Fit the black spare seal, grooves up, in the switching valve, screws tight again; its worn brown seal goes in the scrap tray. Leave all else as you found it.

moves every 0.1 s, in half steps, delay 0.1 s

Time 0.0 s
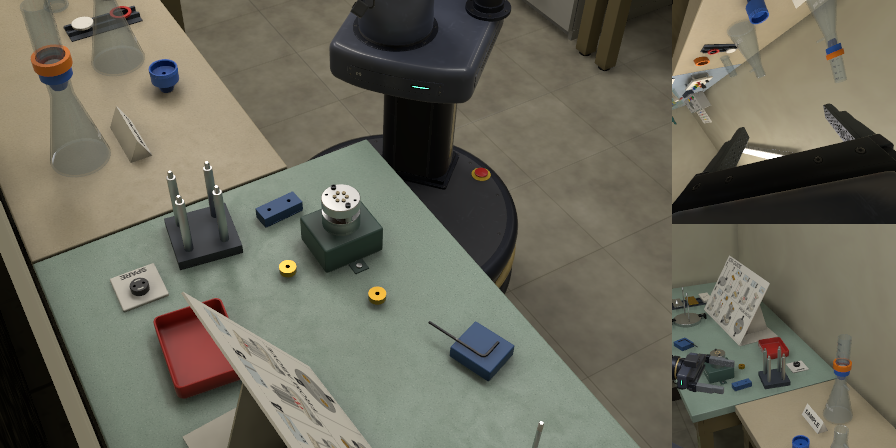C546 R471688584401509509491492401110e527608617

hold
B501502498
B502508492
B504516485
B506524477
B509532469
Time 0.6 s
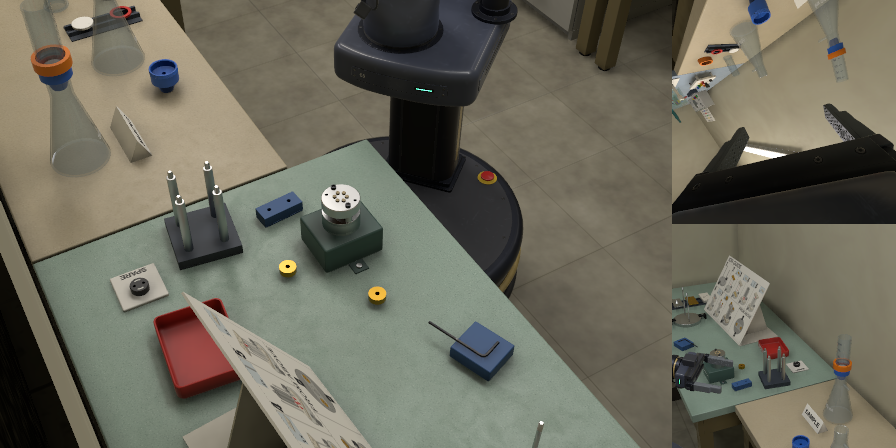C546 R474688583401509513486492401110e532608613

R501500498 B511538463
B513545456
B515550452
B517555446
B518558442
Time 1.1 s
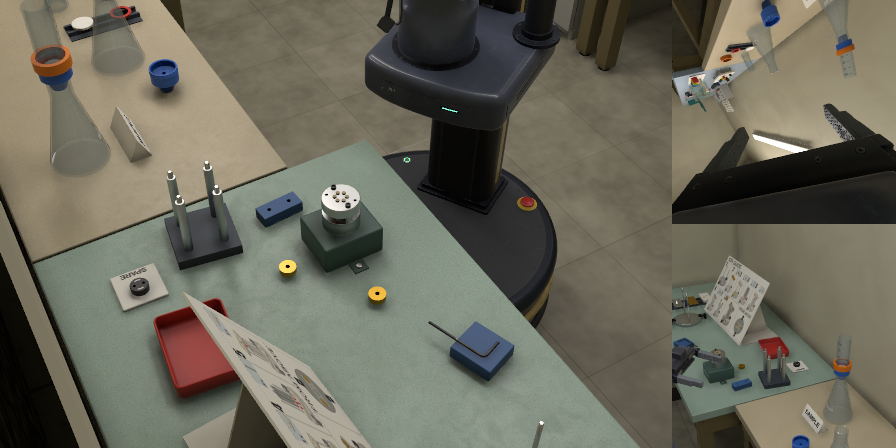C546 R486688577404508528472492404110e546608601

B519561439
B520566436
B521568434
B521566435
B522566434
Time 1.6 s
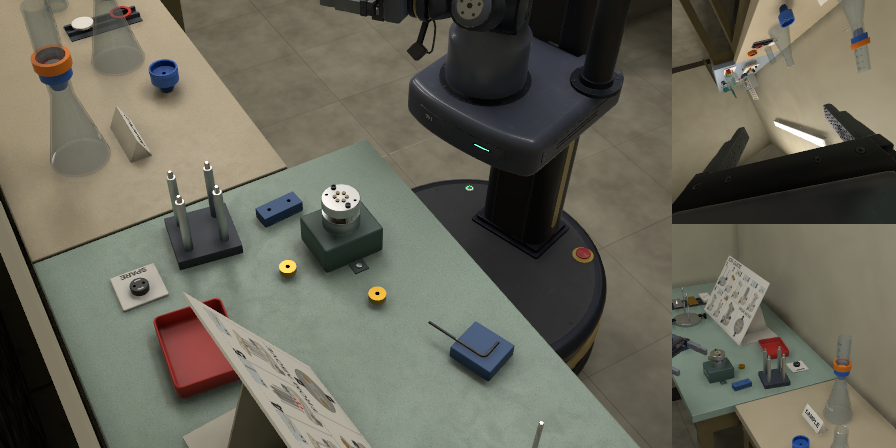C546 R502688566414508550450492414110e565608575

B521566435
B520563438
B518560441
B517556445
B515550450
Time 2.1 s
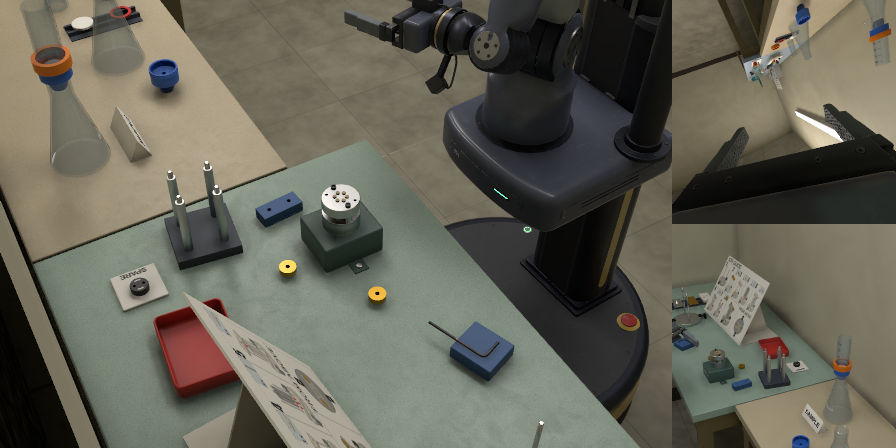C546 R515688550428508569431492428110e578608544

B514545455
B511539462
B509533468
B507525476
B505518482
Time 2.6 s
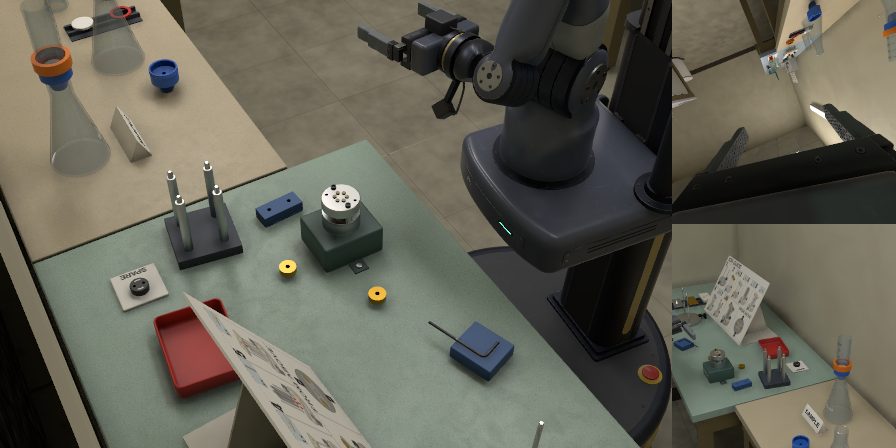C546 R520688539439508579421492440110e583608522

B502510490
hold
hold
hold
hold
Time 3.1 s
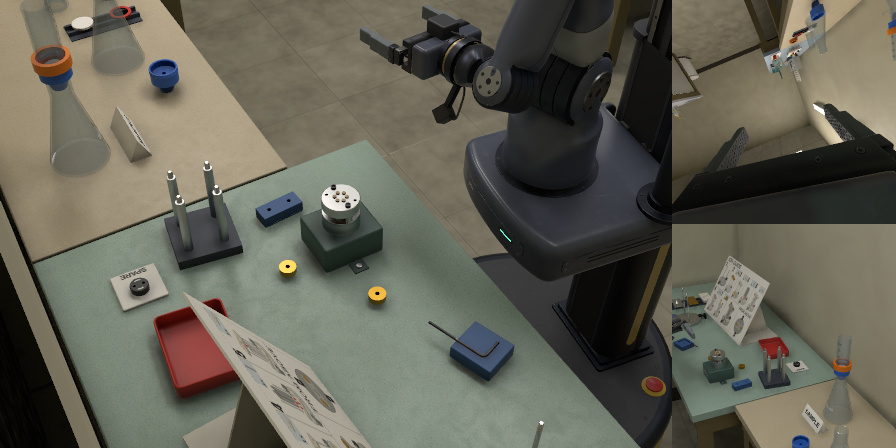C546 R521688538441508580419492442110e583608517

R498504495490506507460
R495510487478516515460
R493518475468524523460
R494526465461532529460
R495532452454538535460
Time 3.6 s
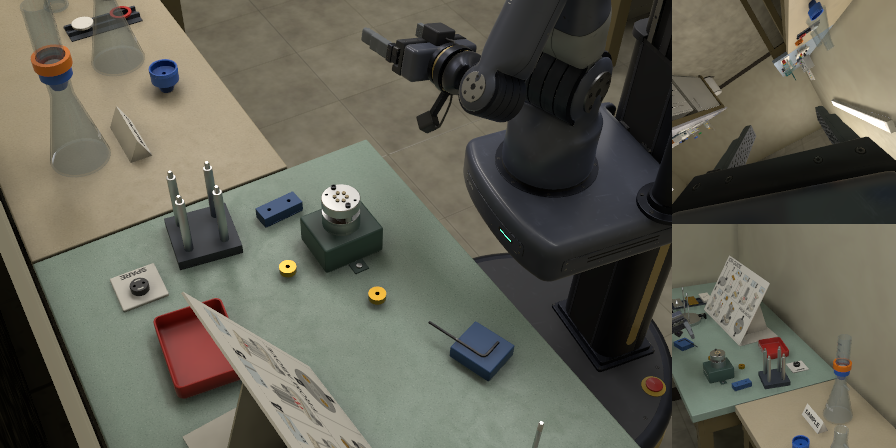C546 R520692533453518587414467461080e578609512

R495538441452544540460
R497542433454548541460
R498544425455552539460
R501546413455556539500
R503546408459556539500
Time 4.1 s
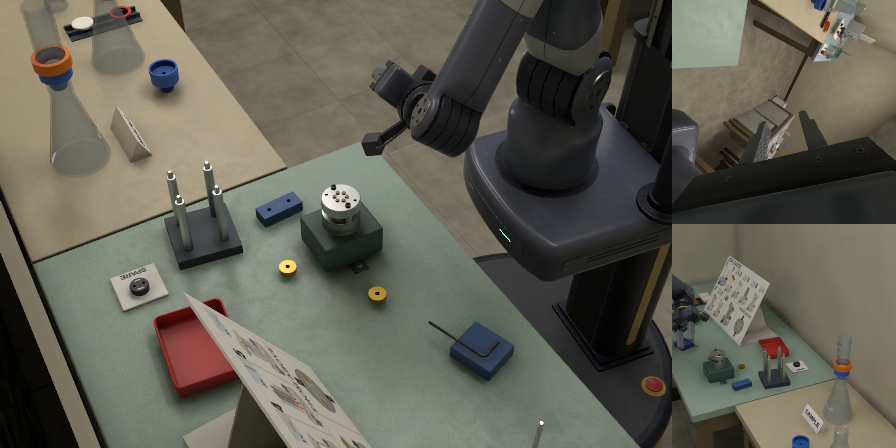C546 R519703513484545588431431522035e566612499

R504548401462558536500
R504548391463564534500
R504544386467564529500
R505540384471562527500
R507536383475560522500
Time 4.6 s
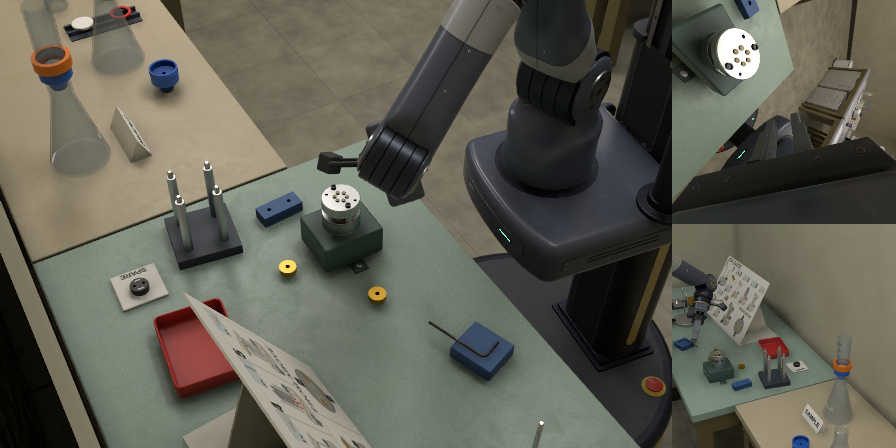C546 R520715486510567573476430568022e557617489

R507532379477562518500
R506526381478562515500
R505524378480562511500
R506520376484560506500
R507514379486558503500
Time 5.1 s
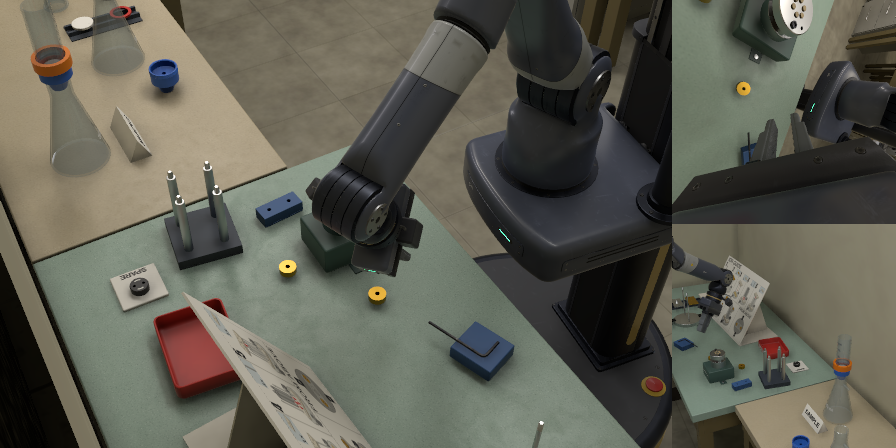C546 R522723448537583542535446576022e546627475

R507506389487554499500
R508506407490546498500
R510518448495528498500
R514532489
R514538508
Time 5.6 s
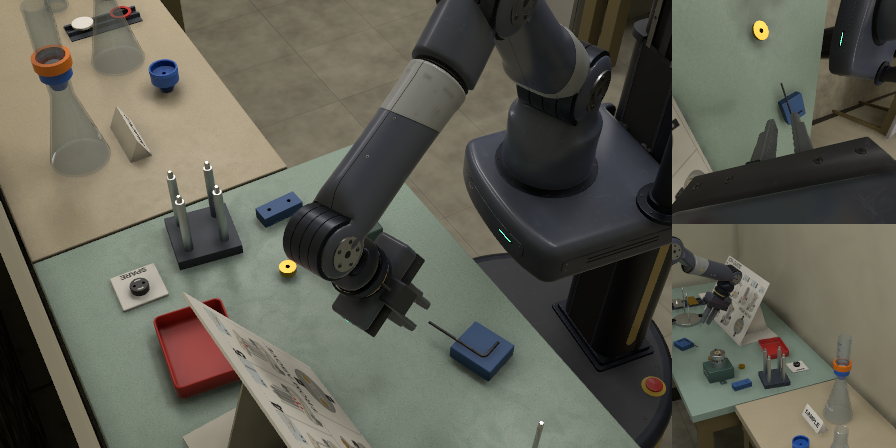C546 R523727428549584523558449564022e542633469

R513536510
R509530508
R508522508
R504512506
hold
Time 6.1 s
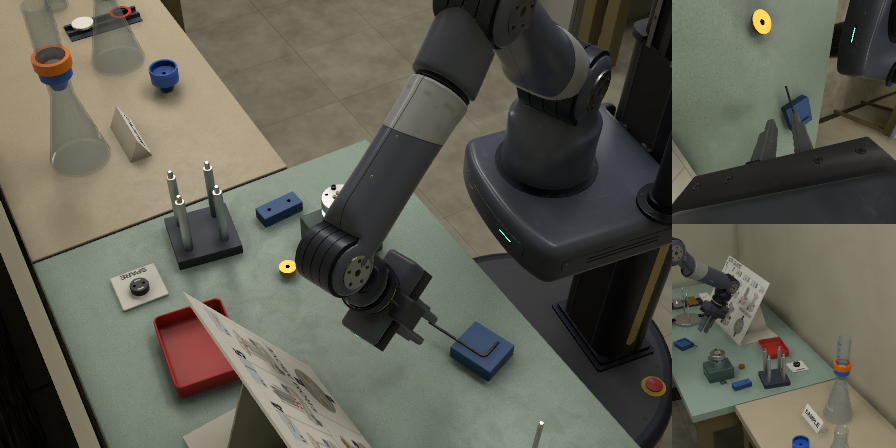C546 R526736430548585523558450564022e541635467

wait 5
R501498503
R502498505
hold
hold
R500498500
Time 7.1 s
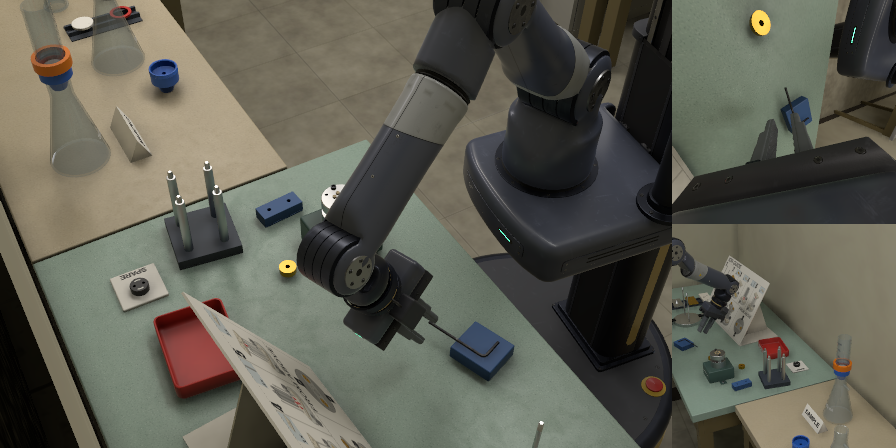C546 R526736430548585523558450564022e541635468

R501500503
R509508510
R518518519
R526530525499502502500
R529536528
R529536524
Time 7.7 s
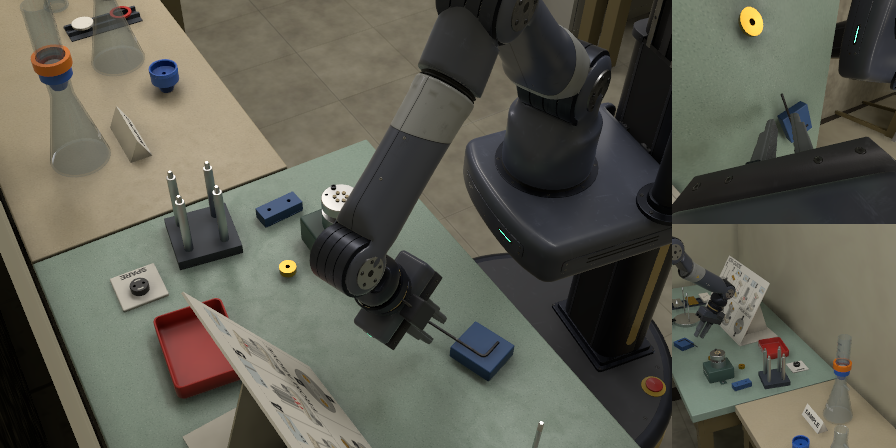C546 R531741434548585522559450564022e542634468

R523532517
R517526512
R512520507
R508510506
hold
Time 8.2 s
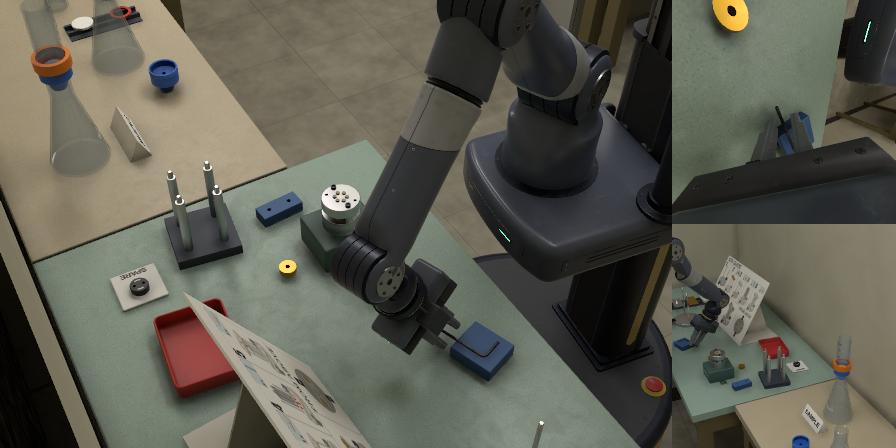C546 R536748437548585522559450564022e542635467

hold
hold
R500498500500500500478
hold
R501500503
hold
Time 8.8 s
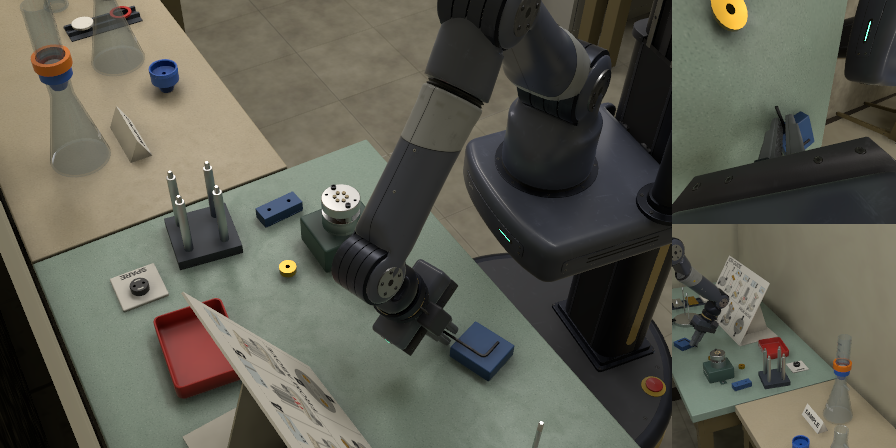C546 R536748437548585522559450564004e542635467

hold
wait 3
R499480502
R498460504498500499500
R490440513492500503500
R480424526483500508500
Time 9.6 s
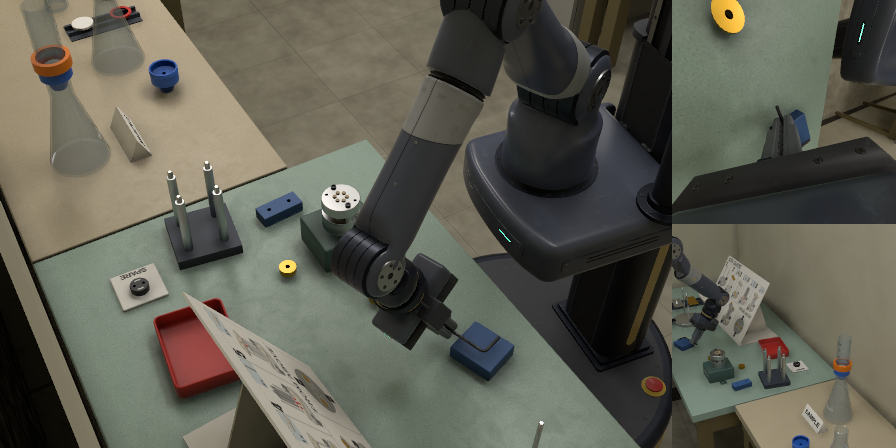C546 R536744437548585522559450564003e543633469

R465418541473498517500
R452420555464496522500
R443426565458496525500
R436432570455496528500
R435448574453496532500
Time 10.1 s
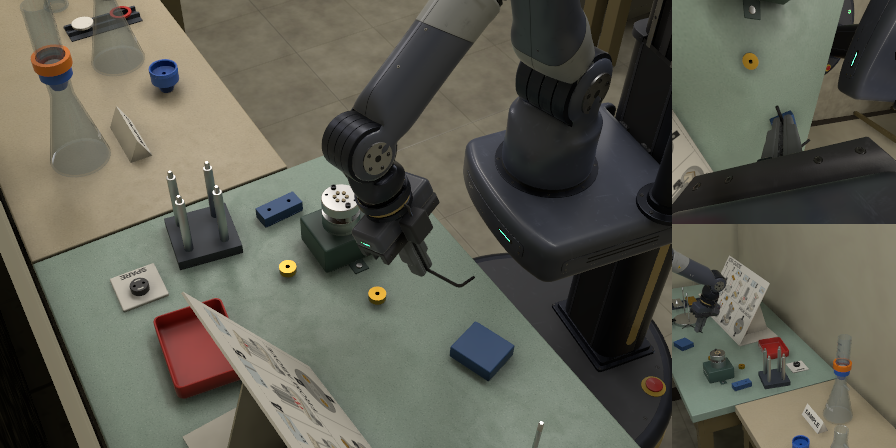C546 R525724449533594497563480575003e555616493

R431462579452496536500
R426474584451496537500
R425482583450494539500
R424486585449494541500
R423484586451496542500
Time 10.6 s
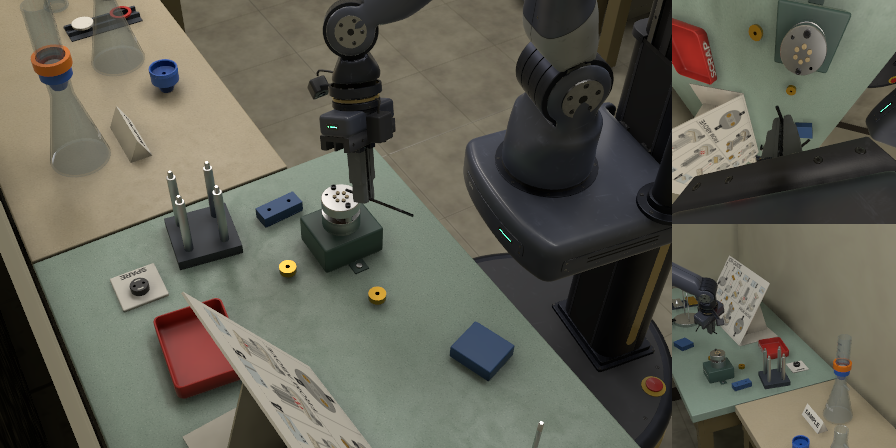C546 R506714471503588453557537573003e568610513

R424480589451498542500
R427478586453498543500
R439492574462500538500
R453510558469500530500
R474522530482500516500
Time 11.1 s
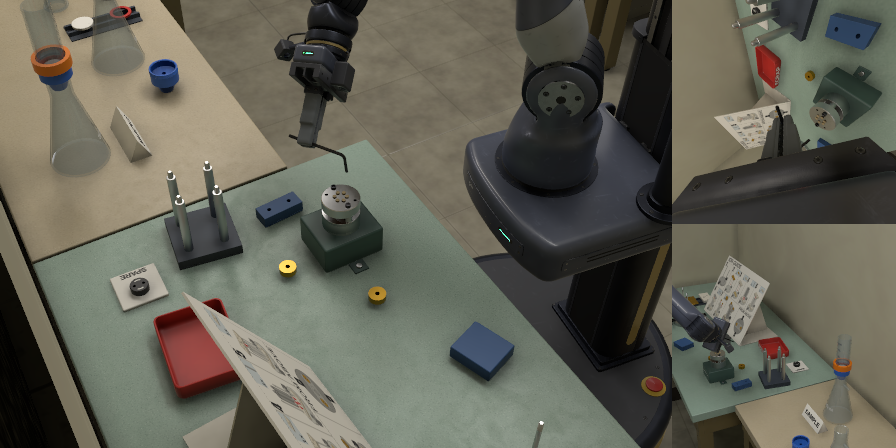C546 R486710495474553419530584545003e550615528

R492526509
R503516499
R503506499
R501502498
hold
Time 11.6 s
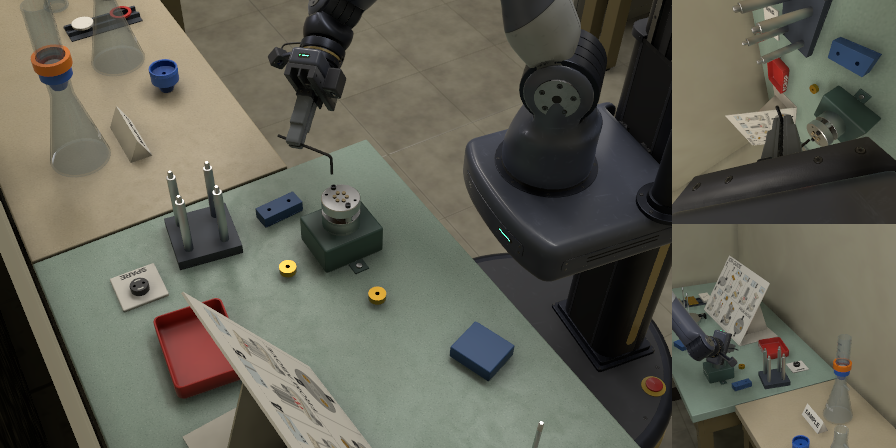C546 R484714497472548417527587541003e545617530

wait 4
R501500498
hold
hold
hold
R503508499
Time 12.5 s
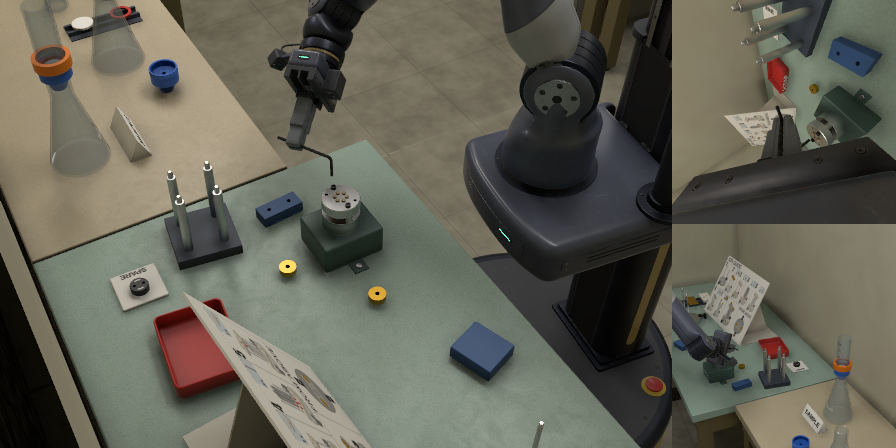C546 R484714497472548417527587541003e545617530

R504516495501498503500
R502514495
R502510496
R503506499
hold
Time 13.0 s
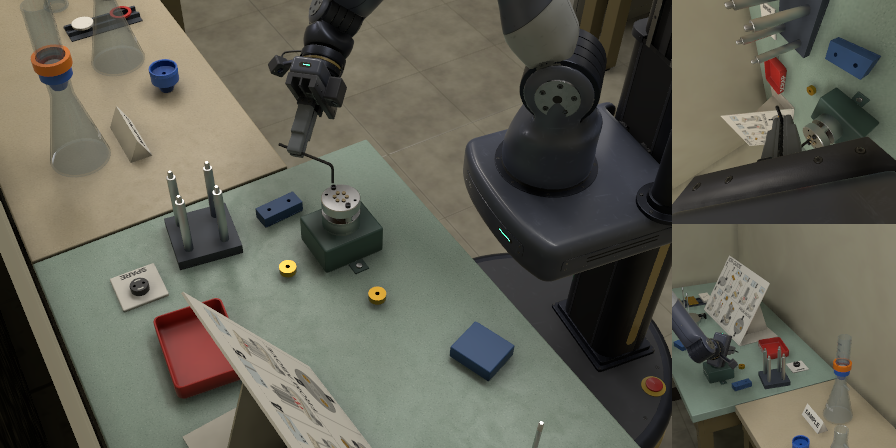C546 R484718496472548417525587542003e543619530

hold
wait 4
R500502500
R500506500
R502506501
R502506501
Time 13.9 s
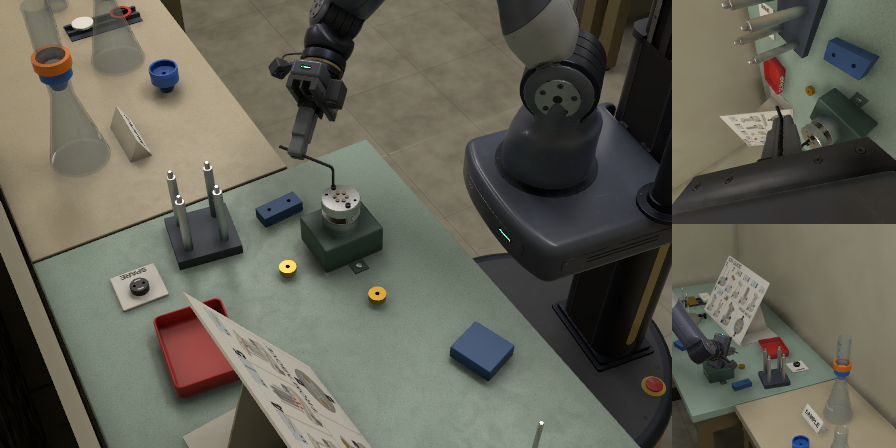C546 R484719496472548417525587542003e542619531

R499506497500496500500
R499506497500492500500
R502504501500502500500
R504504506502512501500
R503500503
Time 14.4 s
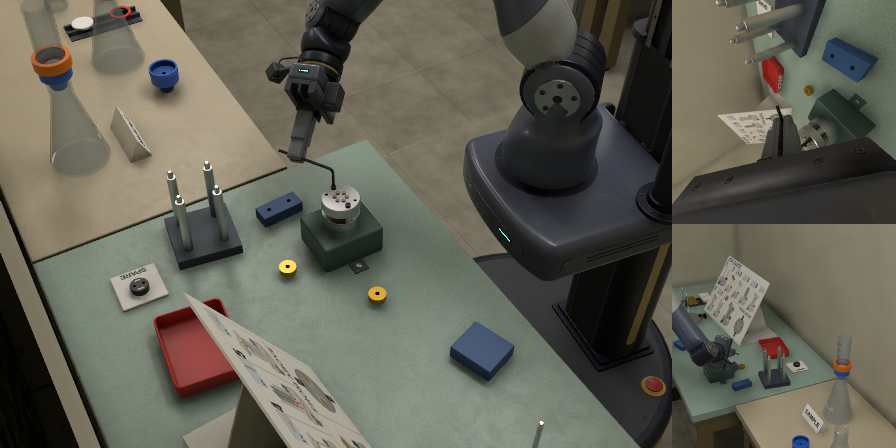C546 R484720496472548417525587541003e541619531

R501500498500498500500
R499502497500494500500
hold
hold
hold
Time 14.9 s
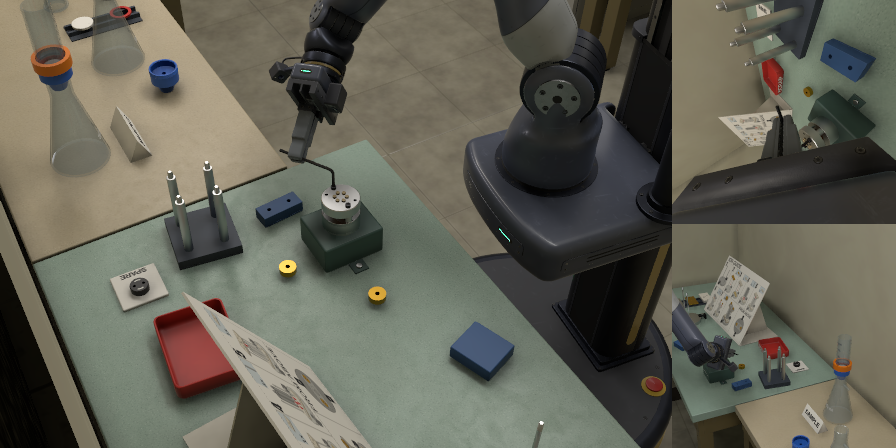C546 R484720496473547416526587541003e540620531

R500500496502494501500
R499502493502486501500
R497502488500476500500
R496502483500470500500
R497502481501468503500
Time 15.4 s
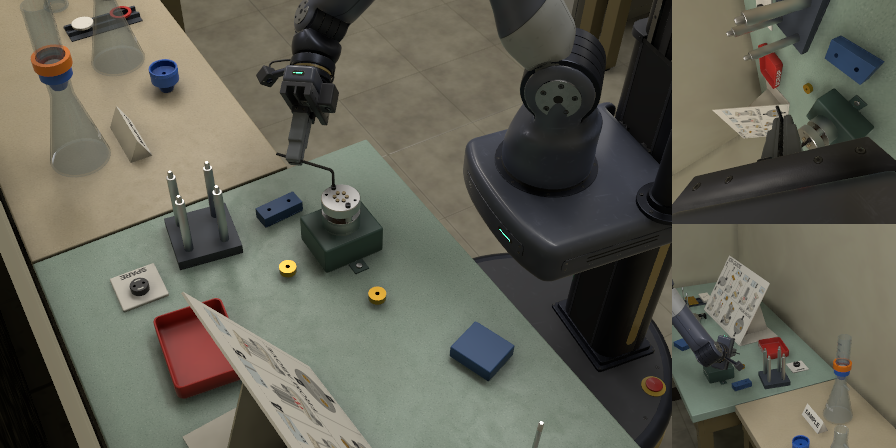C546 R483720494487548413519587545003e536623531

R500502480501466503500
R500502480502466501500
R500502480502466501500
R502502481499468502500
R504502480499468502500
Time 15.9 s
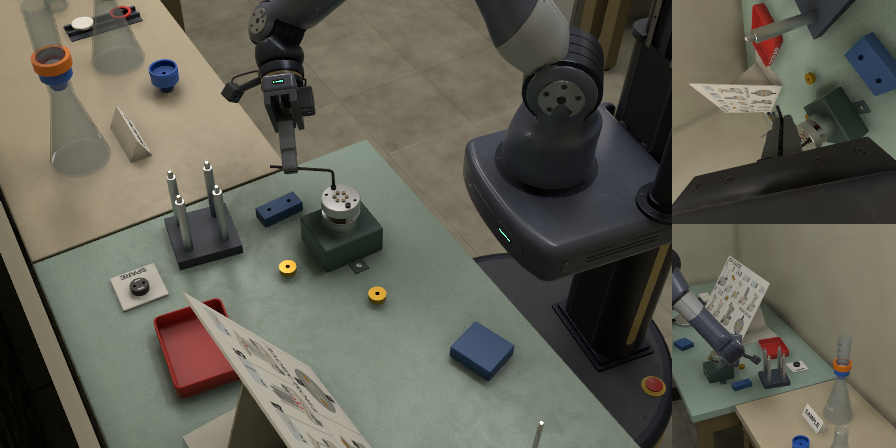C546 R482720489511548413505587549003e529627529

R504502480501468503500
R506502481501466503500
R506502481499466502500
R508502482500466500500
R510502482502468501500
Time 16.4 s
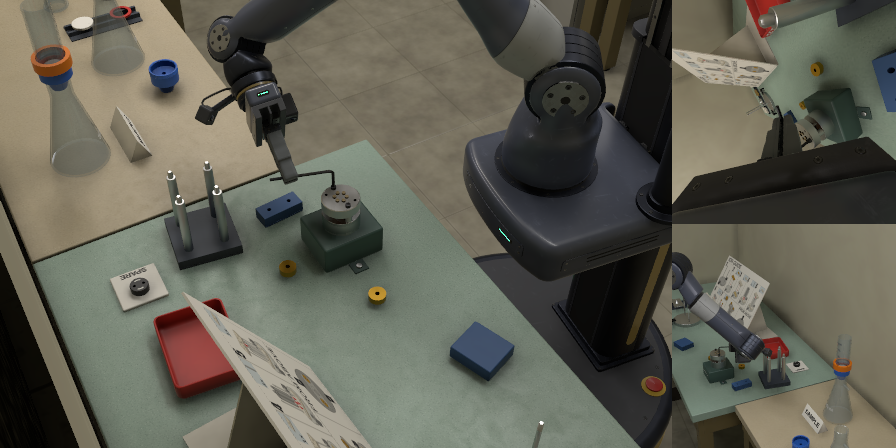C546 R483720484540547421489588547003e520634524

R510502482501470503500
R509502484499474502500
R508502491499480502500
R507502494499490502500
hold
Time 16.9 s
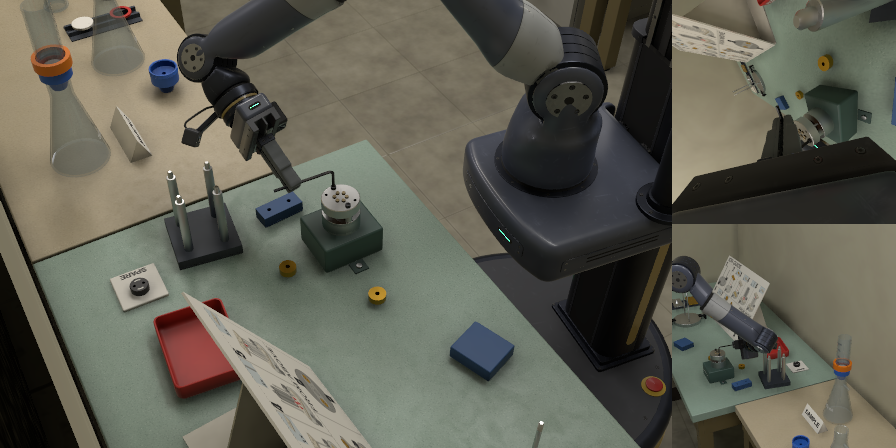C546 R484720481555548431479587544003e516637519

hold
R501502503499508502500
R499500506499514502500
R500496504
R501492503502504501500
